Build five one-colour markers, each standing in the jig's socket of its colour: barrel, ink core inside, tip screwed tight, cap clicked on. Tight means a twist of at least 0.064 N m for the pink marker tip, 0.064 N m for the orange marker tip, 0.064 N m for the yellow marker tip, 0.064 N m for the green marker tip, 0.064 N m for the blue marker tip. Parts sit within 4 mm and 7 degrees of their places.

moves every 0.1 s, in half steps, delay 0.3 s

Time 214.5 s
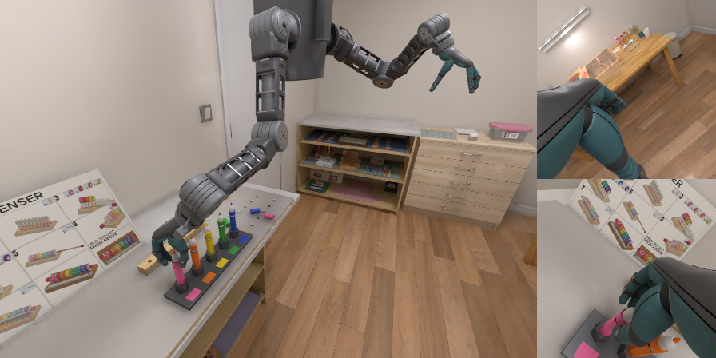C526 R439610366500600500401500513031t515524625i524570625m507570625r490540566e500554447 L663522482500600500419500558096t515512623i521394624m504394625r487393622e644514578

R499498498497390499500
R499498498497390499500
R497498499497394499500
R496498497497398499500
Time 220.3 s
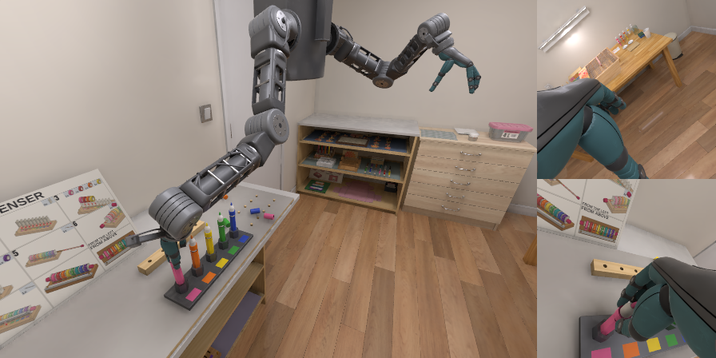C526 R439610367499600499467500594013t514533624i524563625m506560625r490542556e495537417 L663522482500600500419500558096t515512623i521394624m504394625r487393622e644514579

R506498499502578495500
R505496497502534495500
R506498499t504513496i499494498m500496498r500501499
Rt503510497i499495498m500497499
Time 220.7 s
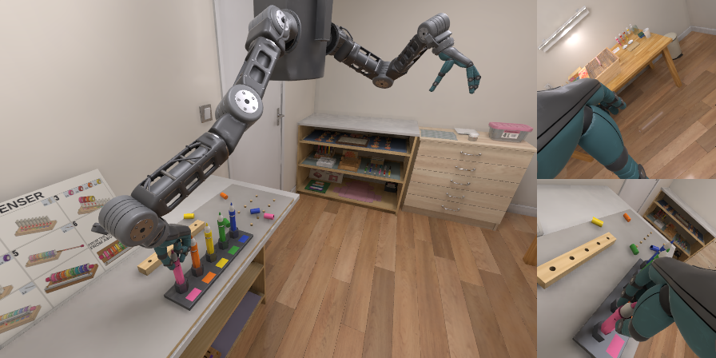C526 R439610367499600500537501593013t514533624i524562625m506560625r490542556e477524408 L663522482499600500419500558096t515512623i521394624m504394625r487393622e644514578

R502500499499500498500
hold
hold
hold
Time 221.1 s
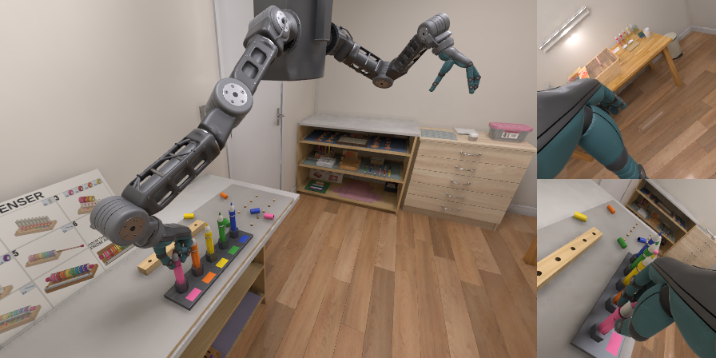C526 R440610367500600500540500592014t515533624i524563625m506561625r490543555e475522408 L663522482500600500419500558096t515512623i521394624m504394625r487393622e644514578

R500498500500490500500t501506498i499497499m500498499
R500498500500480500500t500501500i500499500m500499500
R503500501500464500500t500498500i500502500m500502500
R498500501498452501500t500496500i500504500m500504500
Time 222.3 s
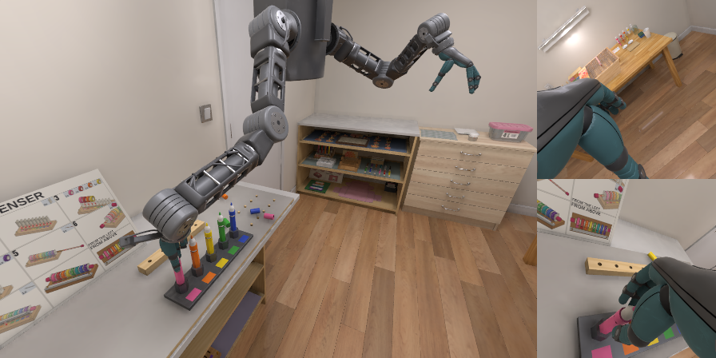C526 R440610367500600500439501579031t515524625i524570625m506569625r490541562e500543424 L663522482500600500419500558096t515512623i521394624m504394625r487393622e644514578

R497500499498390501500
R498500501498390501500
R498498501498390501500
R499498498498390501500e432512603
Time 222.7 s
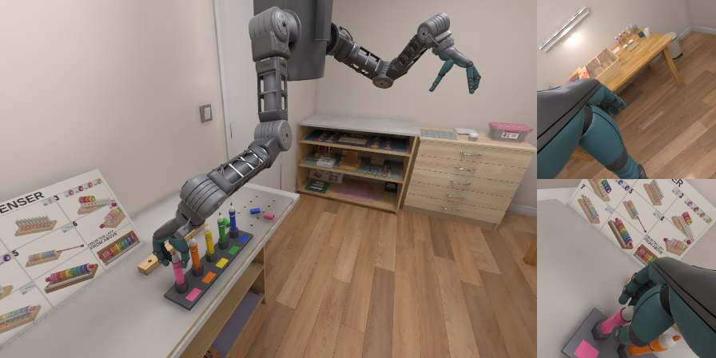C526 R440610366501600501401501513031t515524625i524570625m506569625r490540566e503554446 L663522482500600500419500558096t515512623i521394624m504394625r487393622e644514578

R499500498498390501500
R497500499497390499500
R497500499497394499500
R497498499497398499500
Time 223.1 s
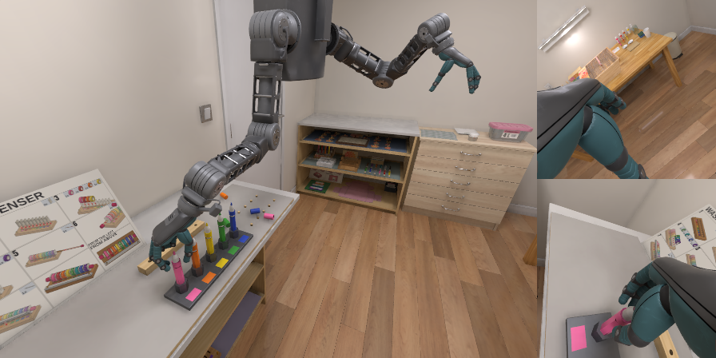C526 R440610366499600501421500439031t515524625i524570625m506569625r490540566e490557467 L663522482499600500419500558096t515512623i521394624m504394625r487393622e644514578

R499498498499402498500
R497498499499404498500
R496498497499404498500
R496498500499404498500e418440453
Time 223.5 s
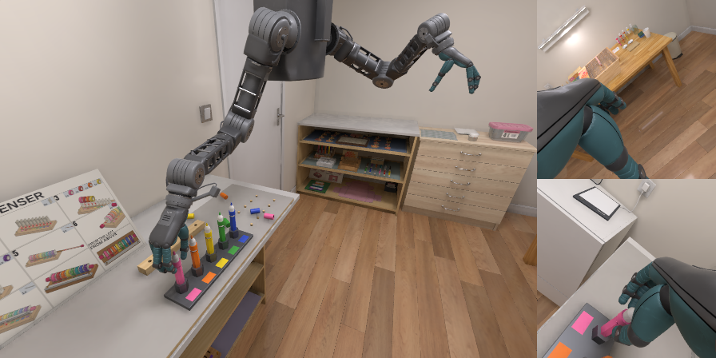C526 R440611366499600501482500402031t515524625i524570625m506569625r490540566e464549477 L663522482499600500419500558096t515512623i521394624m504394625r487393622e644514578

R496498497499402498500
R498498496499398498500
R498496496499392498500
R499496498499390498500
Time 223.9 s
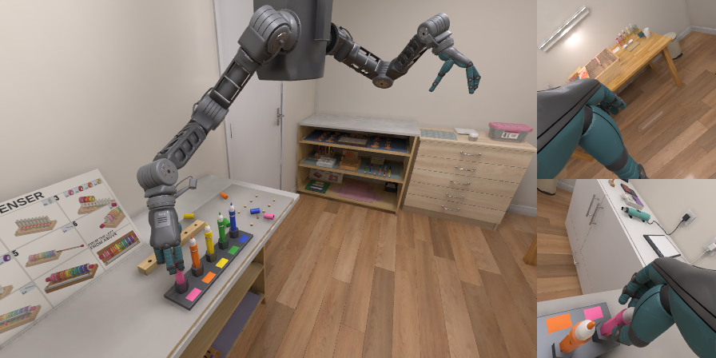C526 R440611367499600500548501412031t515524625i524570625m506569625r490540566e446536469 L663522482500600500419500558096t515512623i521394624m504394625r487393622e644514579

R501498497498392501500
R500500500498400501500
R500500500500408500500
R500498500501418502500
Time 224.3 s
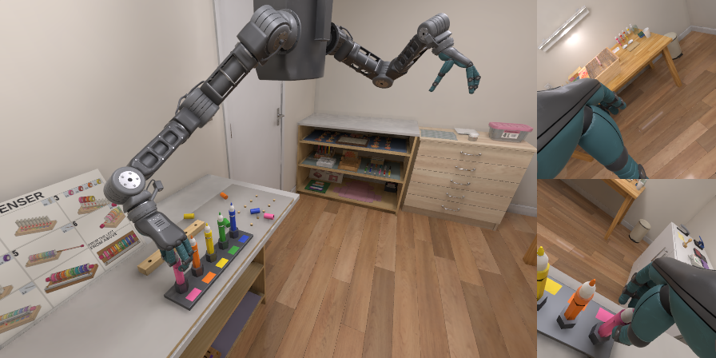C526 R440611366500600499595500470031t515524625i524570625m506569625r490540566e443530448 L663522482500600500419500558096t515512623i521394624m504394625r487393622e644514579

R499498498501434502500
R498498501501464502500
R498500501
hold
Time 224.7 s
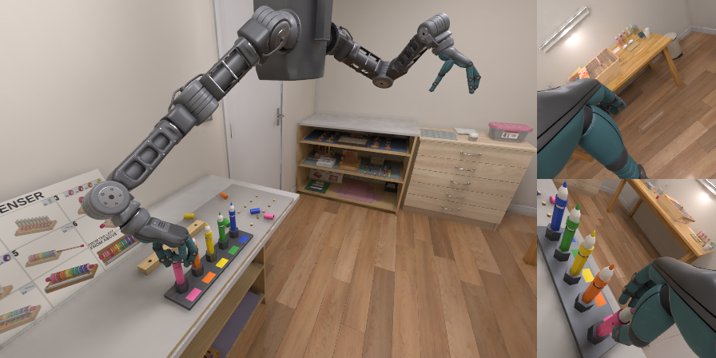C526 R440610366500600499596500527031t515524625i524570625m506569625r490540566e449523428 L663522482500600500419500558096t515512623i521394624m504394625r487393622e644514579

R500500500500500500500
hold
R500500500t500506500i500496500m500495500
R502502499500504500500
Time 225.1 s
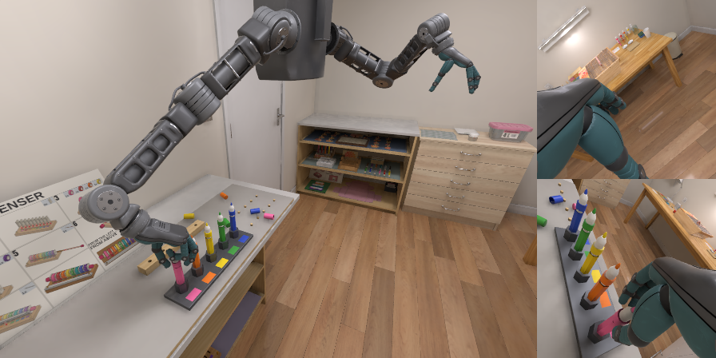C526 R440610366500600500595500532031t515524625i524570625m506569625r490540566e450523427 L663522482500600500419500558096t515512623i521394624m504394625r487393622e644514579

R502500499500506500500t500506500i500496500m500495500
R500500500500506500500t500505500i500496500m500495500
R500500500500506500500t500505500i500496500m500495500
R499500498500506500500t500505500i500496500m500495500
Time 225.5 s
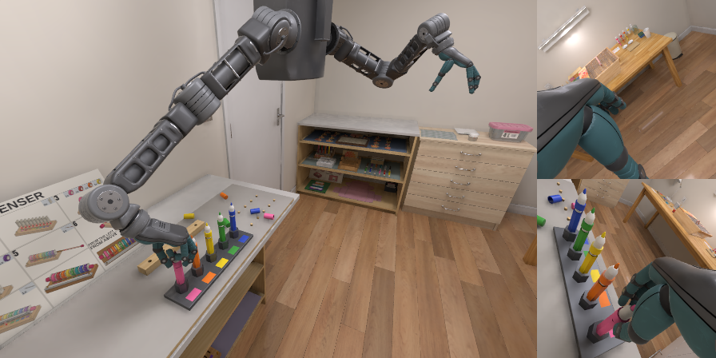C526 R440610366500600500595500530021t515529625i524566625m506564625r490540566e450523427 L663522482500600500419500558096t515512623i521394624m504394625r487393622e644514579

R500500500500510500500t500500499i500501500m500495500
R502500499500526500500t500503499i499499500m500499500
R501502502500550500500t501509497i499497499m500498498r500500499
R500502500500580500500t501514497i499494499m500497498r500500497
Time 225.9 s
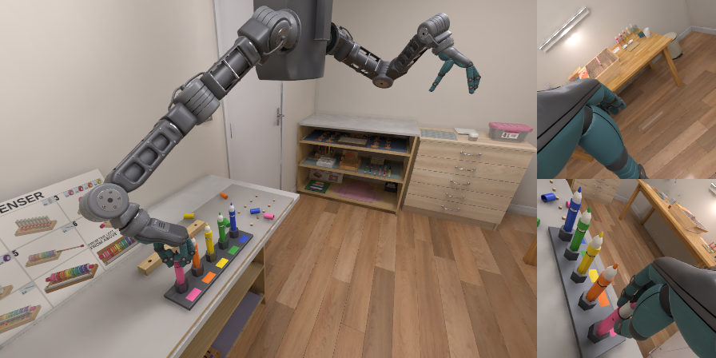C526 R440610366500600500597500525015t515531625i524563625m506559626r490540566e449523429 L663522482500600500419500558096t515512623i521394624m504394625r487393622e644514579

R500502500502602499500t502514496m500496498
R500500500501612497500t502515496i499494498m500496498r500500497
R502500499499612498500t503515495i499492497m500496498r500500497
R502500499499608498500r500500497
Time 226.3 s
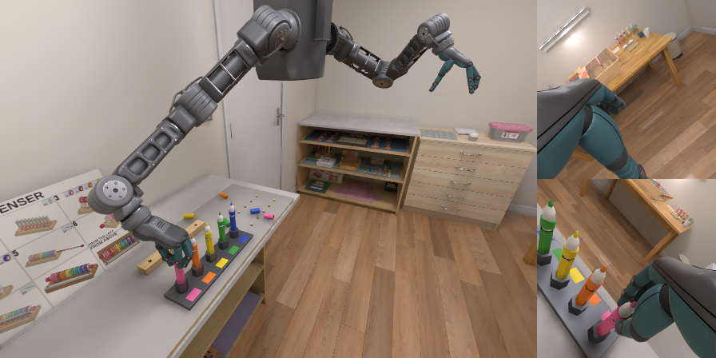C526 R440610366499600500597501475013t514533624i524563626m506558625r490540564e444529445 L663522482499600500419500558096t515512623i521394624m504394625r487393622e644514578

R504500498499604498500t504515495r500500497e522532594
R504498498500600500500i498493498r500500497
R505498497500598500500e551542560
R505500496498594501500i498492498r500501498
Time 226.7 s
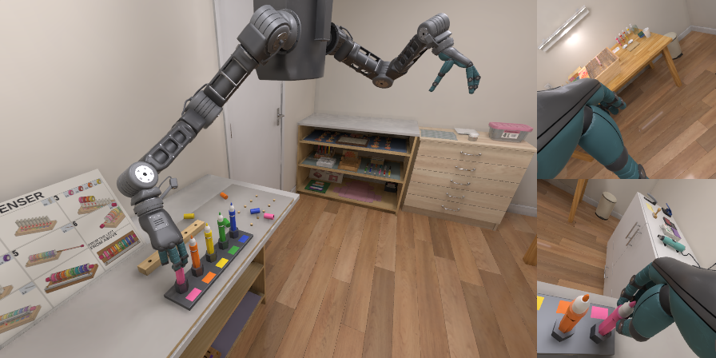C526 R439610366500600501552501415012t514534624i524563625m506558624r490540560e445536467 L663522482499600500419500558096t515512623i521394624m504394625r487393622e644514578

R506500495497594499500
R505498496500596500500
R504500494500602500500t504515496r500501499e643566474
R502500495501606502500
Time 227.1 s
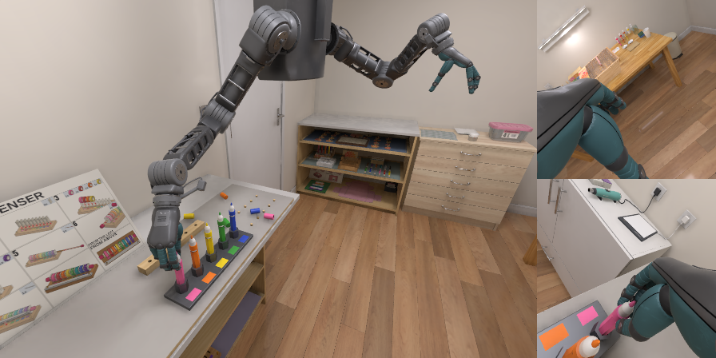C526 R439610367500600500488500401012t514534624i524563625m506558624r490541557e458545477 L663522482500600500419500558096t515512623i521394624m504394625r487393622e644514578

R503500496501610502500
R503500496503614501500t505515495m500497499r499501499
R503500496502614499500e594502400
R503500496503614501500
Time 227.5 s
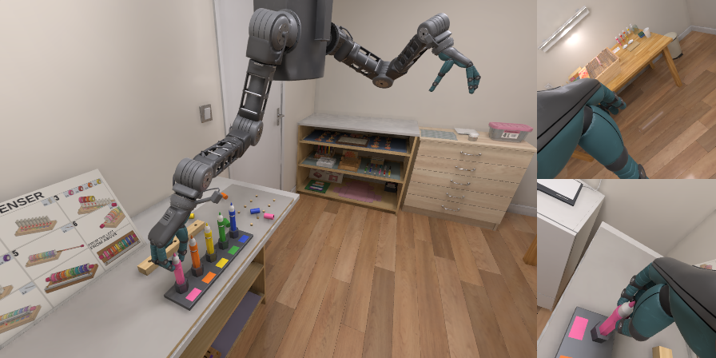C526 R439610367500600500424500435012t514533625i524563625m506558624r490542557e486556469 L663522482500600500419500558096t515512623i521394624m504394625r487393622e644514579

R501500497503614501500
R503498496503614501500
R501498497503614501500
R501498497503614501500
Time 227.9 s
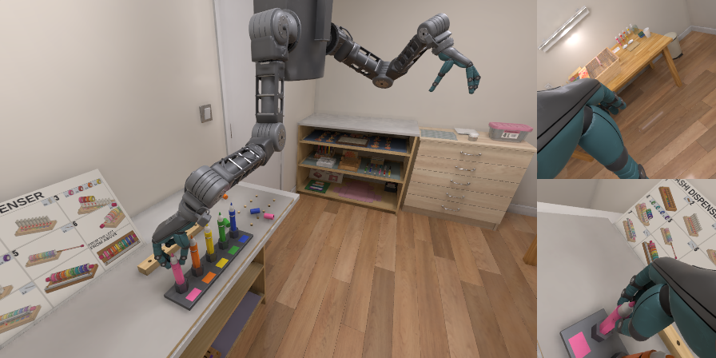C526 R440611367501600500400501509012t515533624i524563625m506557624r489543556e502555448 L663522482500600500419500558096t515512623i521394624m504394625r487393622e644514578

R501498497502614499500
R501498497504614498500
R502500499504614498500
R502500499502614499500
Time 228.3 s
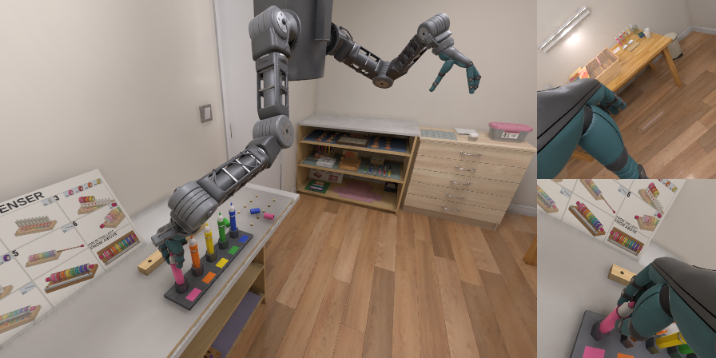C526 R440611367500600499437501578012t515534624i524563625m506557624r489543556e501544424 L663522482500600500419500558096t515512623i521394624m504394625r487393622e644514578

R501500502501614497500
R503498501501602497500
R504496498501564497500
hold
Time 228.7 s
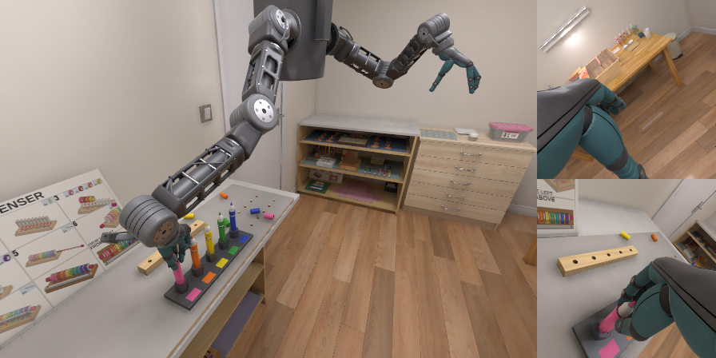C526 R440611367499600499513501599012t515534624i524563625m506557624r489543556e484528409 L663522482500600500419500558096t515512623i521394624m504394625r487393622e644514578

hold
Ri498490497m500498500
hold
hold
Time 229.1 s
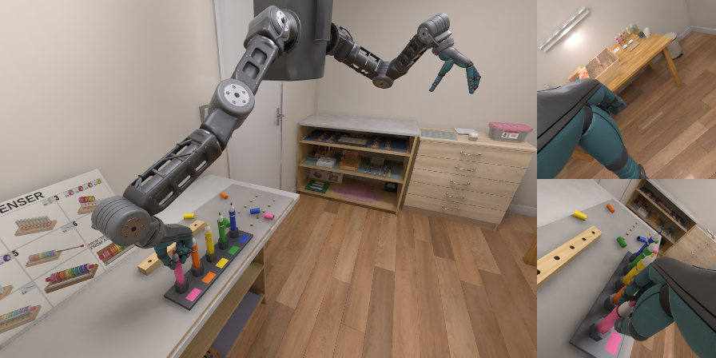C526 R440611367500600500540500592012t516534624i524564626m506557624r489543556e476523408 L663522482500600500419500558096t515512623i521394624m504394625r487393622e644514578

R500498500
hold
hold
Rt502514496m500498499
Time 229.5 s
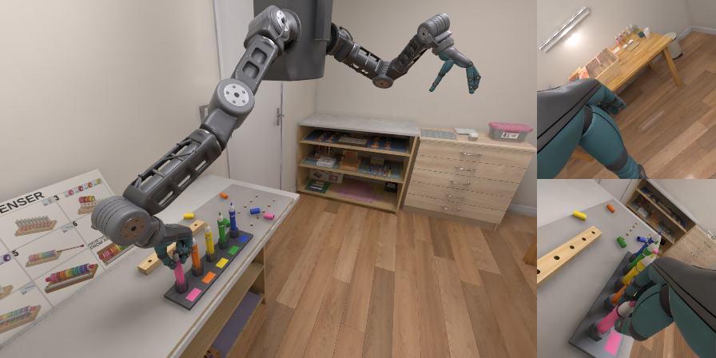C526 R440610367500600500539500592012t516534624i523564626m506557625r489543556e476523408 L663522482500600500419500558096t515512623i521394624m504394625r487393622e644514578

hold
Rt501513496i499490497
R499498498500496500500t501506498i500495498m500499499
R500498500500486500500t500499500i500501500m500501500
R500500500500470500500t500498500i499503500m500503500
R501502502500454500500t500496499i499504500m500505500
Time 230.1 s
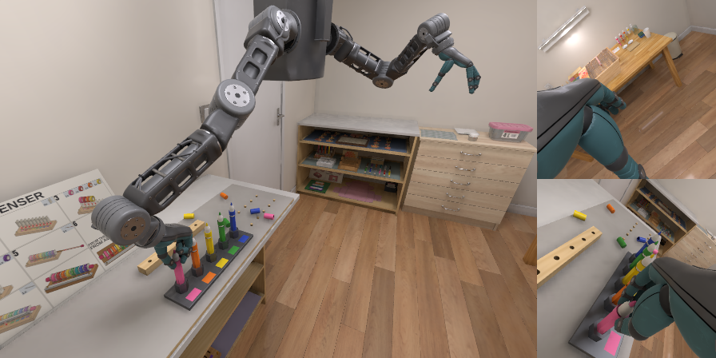C526 R440610367500600500539500592012t516534624i524564626m506557625r489543556e476523408 L663522482500600500419500558096t515512623i521394624m504394625r487393622e644514578

R498502501498436501500t500491500i500508500m500512501r500499503
R500502500498420501500i500505500r500499505e579550527
R502502499499406503500t499495500i500501500m500506500r501499505
R499500498499394503500i500498500r501499505
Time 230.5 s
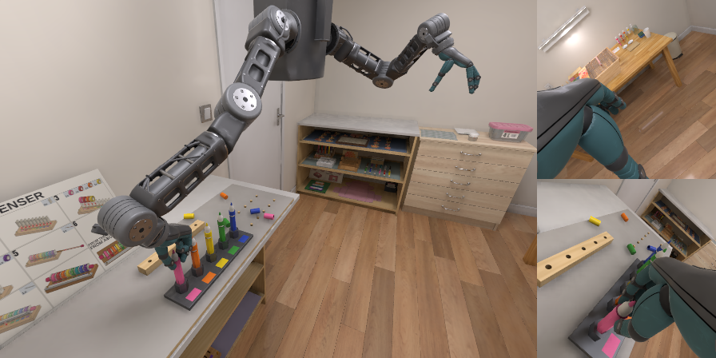C526 R440610367501600500516500599019t516531624i523568625m506561625r489543556e485528410 L663522482500600500419500558096t515512623i521394624m504394625r487393622e644514578

R500502500501388502500r500499505
R500500500500386500500r500499504
R500500500498384501500
R498500501498384501500
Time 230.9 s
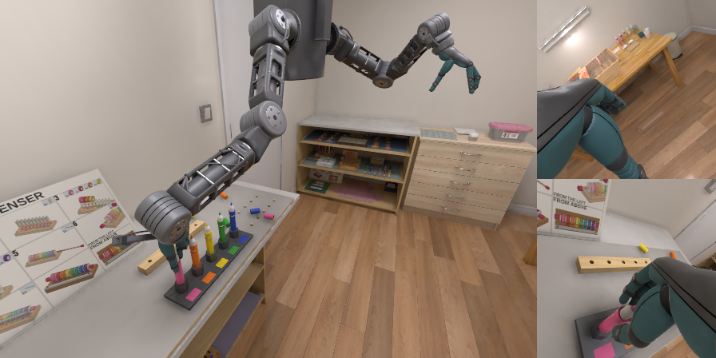C526 R440610366500600500449500586031t515524624i523570626m506569625r490541562e501542422 L663522482500600500419500558096t515512623i521394624m504394625r487393622e644514578

R498500501499386503500r500500501
R496500497498386501500
R499500498498386501500
R497500499498386501500
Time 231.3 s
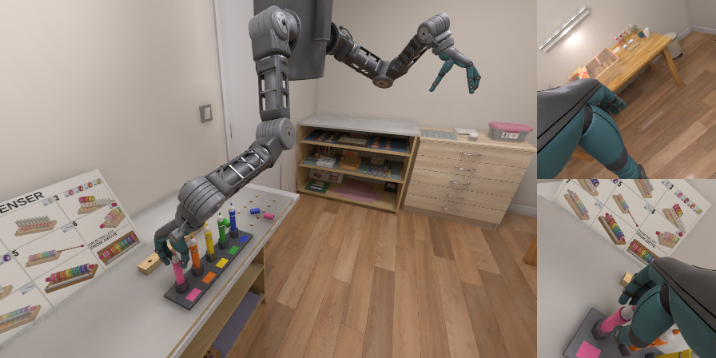C526 R440610366500600500402500522030t515524624i523570626m506569625r490541565e504553446 L663522482500600500419500558096t515512623i521394624m504394625r487393622e644514578

R497500499498386501500e401502595
R496498500497388499500
R496498500497394499500
R497498499499398498500
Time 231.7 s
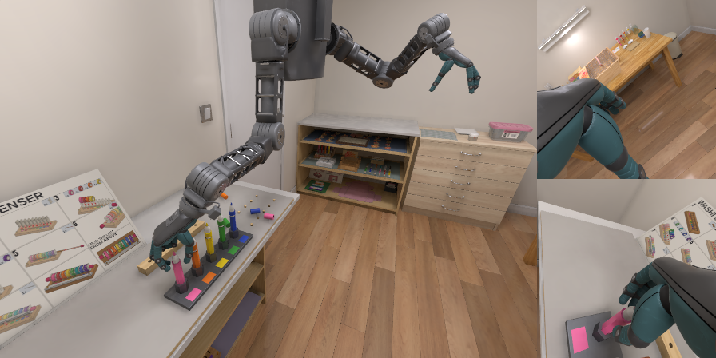C526 R440611366499600501417500445030t515524624i523570626m506569625r490541566e492557466 L663522482500600500419500558096t515512623i521394624m504394625r487393622e644514578

R497500499499400498500
R496498500498402496500
R496498497498408496500e397438474
R496496495499416498500
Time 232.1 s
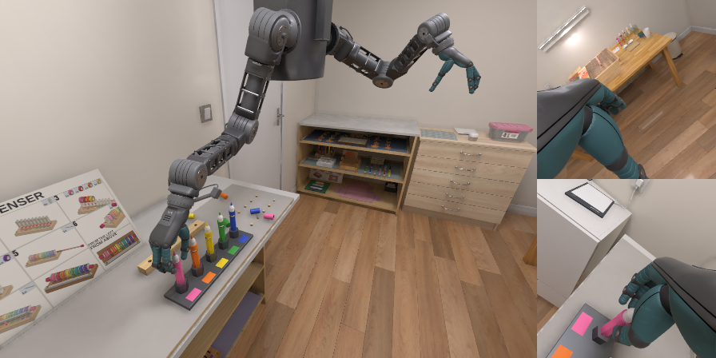C526 R441611366499600501477500403030t515524624i523570626m506569625r490541566e464548476 L663522482499600500419500558096t515512623i521394624m504394625r487393622e644514578

R498498496499432498500
R496498497499462498500
hold
R500500500
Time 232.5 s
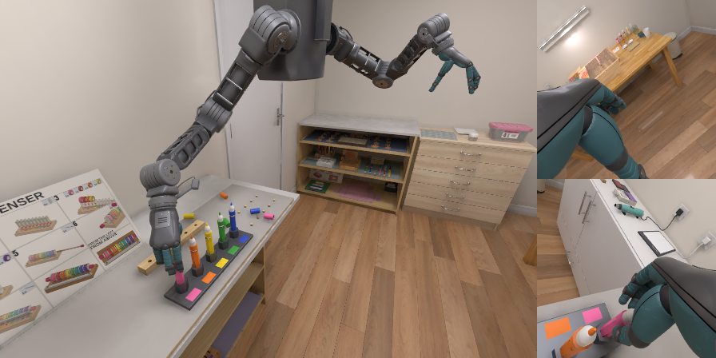C526 R440611366499600500539500408030t515524624i523570626m506569625r490541566e448538470 L663522482499600500419500558096t515512623i521394624m504394625r487393622e644514578

R498498501500500500500
hold
Rt500504501i500494500m500496501
R498500501500502500500
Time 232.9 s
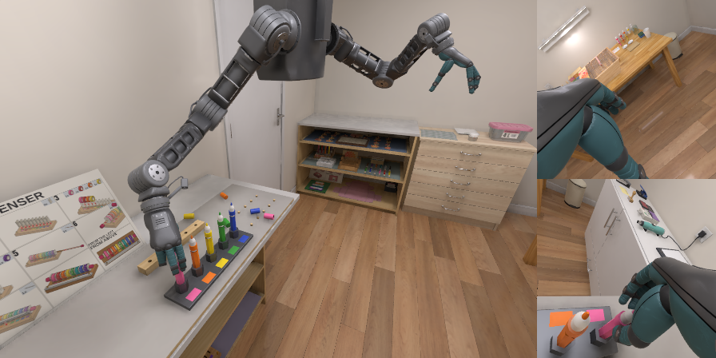C526 R440610366500600500548500412030t515524624i523570626m506569625r490541566e447538469 L663522482500600500419500558096t515512623i521394624m504394625r487393622e644514578

R496500500500506500500t500505500i500494500m500495500
R496500502500506500500t500506500i500494500m500494500
R498500501500506500500t500506500i500494500m500494500
R500500500500506500500t500505500i500494500m500495500
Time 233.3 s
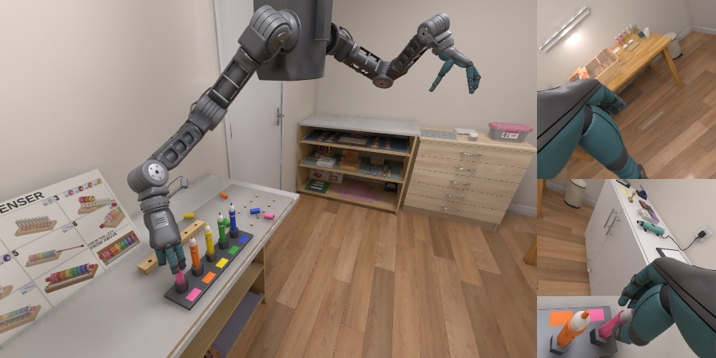C526 R440610366500600500547500412023t515527625i523565626m506566626r490541566e447538469 L663522482500600500419500558096t515512623i521394624m504394625r487393622e644514578

R500500500500512500500t500504499i500498499m500498499
R500502500500528500500t501516495i499493497m500494497r500500498
R500502500500548500500t503526489i498489495m500489494r500500497
R500500500502570499500t504531487i497485494m499486493e549534534
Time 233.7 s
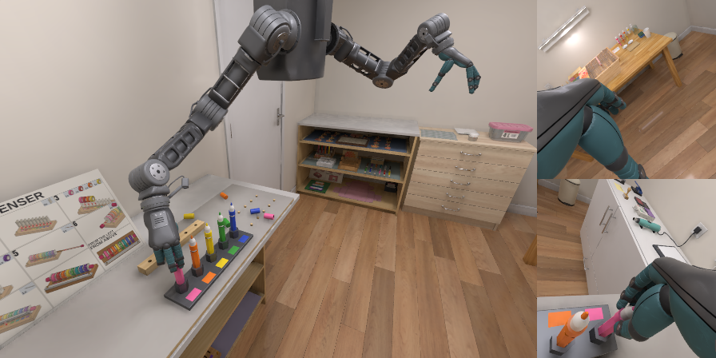C526 R439610366500600500543500410015t515530625i524560626m506561626r490541566e448538470 L663522482500600500419500558096t515512623i521394624m504394625r487393622e644514578

R502500499502588499500t504529487m499486493r500500497
R501500497500596500500t504529488i497484494m499485493r500500497
R499500498501598502500e629564492
R497500499501600502500r500500497
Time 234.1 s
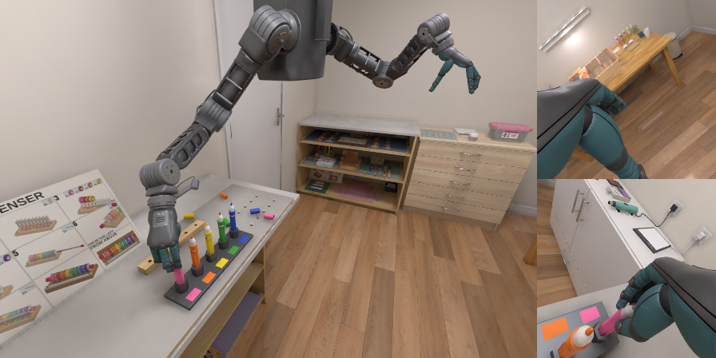C526 R439610366501600500506500400012t515533624i524559625m506561625r490541563e457545476 L663522482500600500419500558096t515512623i521394624m504394625r487393622e644514578

R500500500502604499500
R498500501502606499500
R500500500503608501500r500501497
R500500500503608501500e583496405
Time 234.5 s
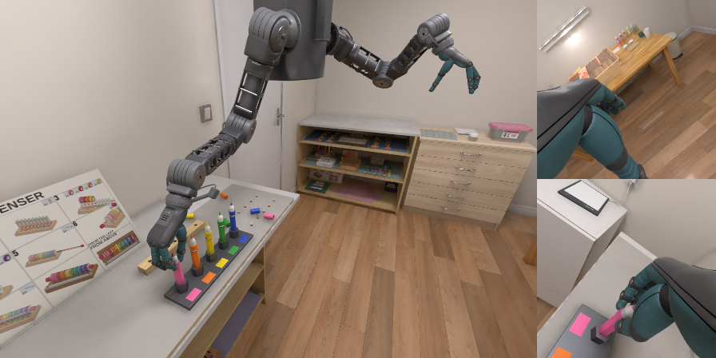C526 R439611366500600500441500419012t515533624i524559625m505560625r490541560e483556471 L663522482500600500419500558096t515512623i521394624m504394625r487393622e644514578

R500500500503608501500
R498500501503608501500r500501499
R502500499503608501500
R502500499504608498500
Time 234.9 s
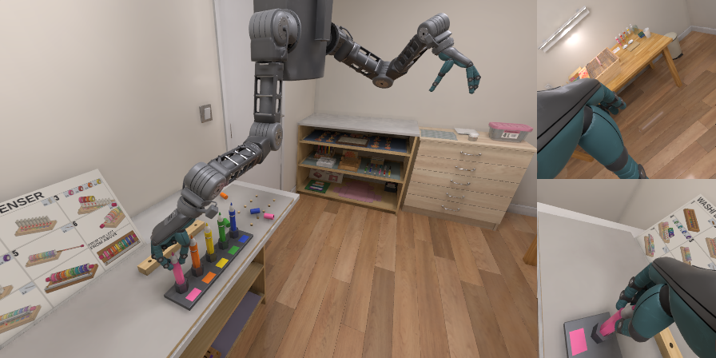C526 R439611366501600499402501482012t515533624i524559625m505560625r490542557e501556453 L663522482500600500419500558096t515512623i521394624m504394625r487393622e644514578

R501500502504608498500
R501500502502606499500
R503500501502606499500
R502500499501608497500
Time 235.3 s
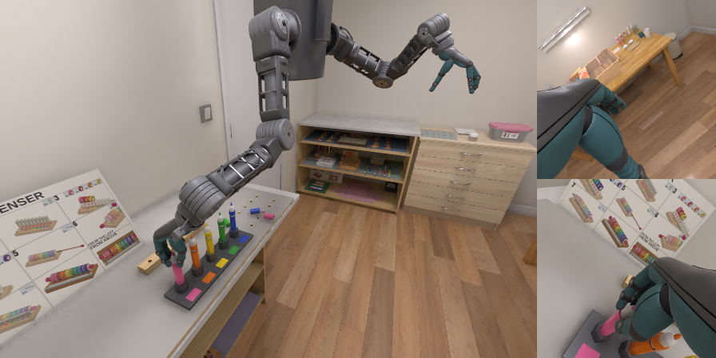C526 R439611367500600499416500554012t515533624i524559625m505560625r490543556e504547430 L663522482500600500419500558096t515512623i521394624m504394625r487393622e644514579

R500500500501604497500t507530487r500501500
R503498501502572499500
R503498501502532499500t512530488
hold
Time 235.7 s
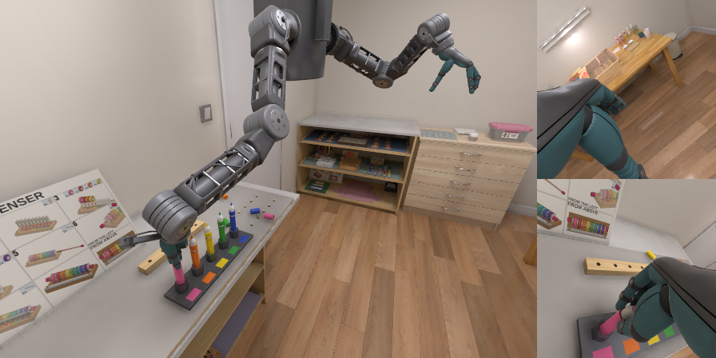C526 R439611367500600500476500597011t510533624i525557625m505561625r490543556e491533412 L663522482500600500419500558096t515512623i521394624m504394625r487393622e644514578

hold
R500500500500508500500
R503500501500514500500
R503500501500518500500
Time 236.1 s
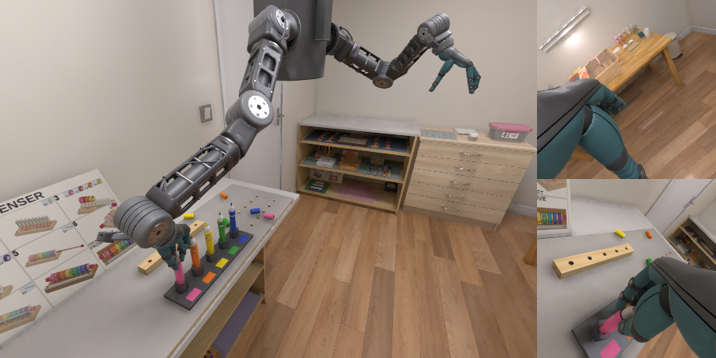C526 R439611367500600500499500600011t513533624i525557625m505561625r490543556e487529410 L663522482500600500419500558096t515512623i521394624m504394625r487393622e644514578

R503500501499516498500
R503500501499510498500
R503500501t510529487m500483492
R503500501500502500500
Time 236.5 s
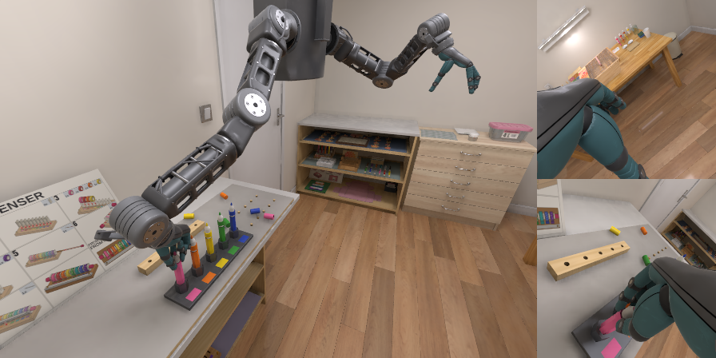C526 R439610367500600500508500600011t513533624i525556625m505561626r490543556e484527409 L663522482499600500419500558096t515512623i521394624m504394625r487393622e644514578

hold
hold
R500500500
hold
Rt511530487
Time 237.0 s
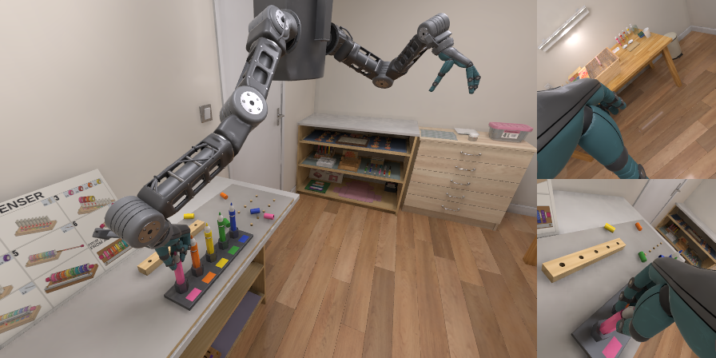C526 R439610367500600500511500599011t513533624i525556625m506562626r490543556e484527409 L663522482500600500419500558096t515512623i521394624m504394625r487393622e644514578

hold
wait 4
R500500500500498500500t510528488
R503500501500490500500t505514496i498494498m500492497
R503500501500480500500t500499500i500501500m500500501
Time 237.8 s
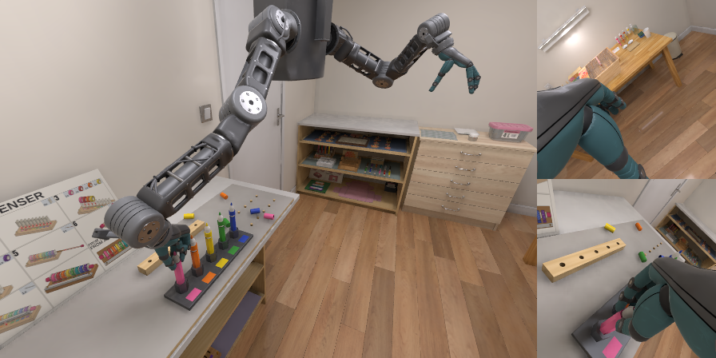C526 R439610367500600500511500599011t514533624i525556625m506562626r490543556e483527409 L663522482500600500419500558096t515512623i521394624m504394625r487393622e644514578

R503500501500464500500t500498500i500502500m500502500
R503500501498446501500t500496500i500504500m500504500
R501494502498426501500t500490500i501512500m500511499r500499503
R500484500498412501500i499513500m500511499r500498506
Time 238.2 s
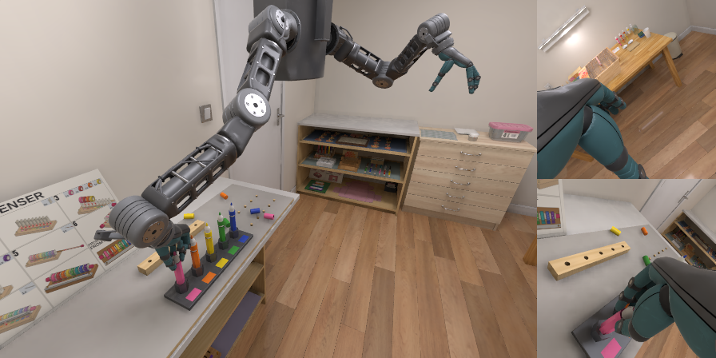C526 R439610367500600500497500600015t514531625i525558625m506563627r490543556e487530410 L663522482500600500419500558096t515512623i521394624m504394625r487393622e644514578

R499474498500400500500t501494499i499509500m500505499r500497507
R499472498498394501500t501499500m500499500r500498506
R500470500499390503500r500499504
R500468500499388503500
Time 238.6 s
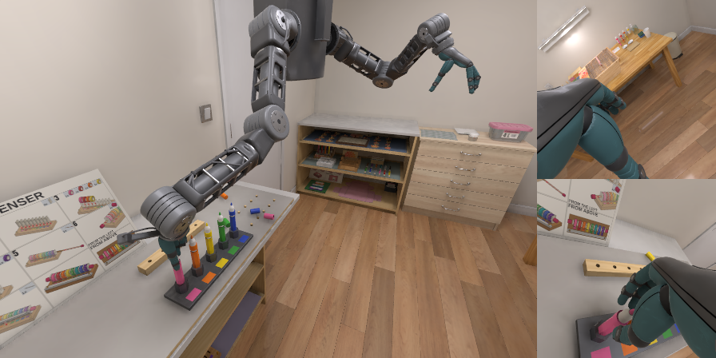C526 R439607367501600500442500581035t514522624i524571625m506574625r490541561e501542422 L663522482500600500419500558096t515512623i521394624m504394625r487393622e644514578

R500466500498388501500
R498468501498388501500r500500501
R501470506498388501500
R506472513498388501500
